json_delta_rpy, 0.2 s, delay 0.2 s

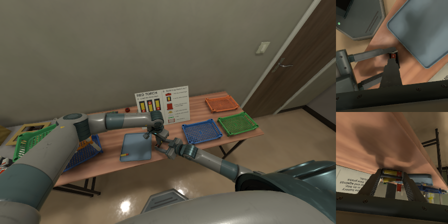R 489 -51 21, 60 59 -55, -70 72 0, 62. L 486 -51 56, -3 0 -100, 72 69 -2, 0. Base. Camera 131 -21 775, 64 -17 -75, -25 -97 0

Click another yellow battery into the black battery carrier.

{"right": {"grip": 0.41}, "left": {"position": {"x": -1.5, "y": -0.5, "z": -8.6}}}
